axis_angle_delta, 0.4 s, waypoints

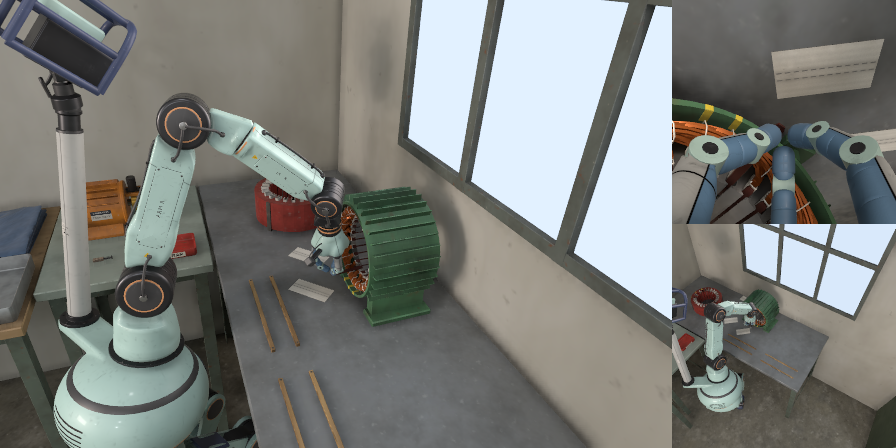R 356 -222 91, 24 12 -96, 41 89 21, 8, tips 0 -11 147, 11 6 147, -11 6 147. Base. Camera -467 -828 810, 70 51 -50, 60 -80 2

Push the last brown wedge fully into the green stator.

position: -1.9 0.9 -0.7; rotation: -0.16 -0.13 0.98 16.2; gripper: 0.0; thumb: 0.0 0.6 0.0; index: -0.5 -0.4 0.0; middle: 0.6 -0.3 0.0
base: 0.0 0.0 0.0
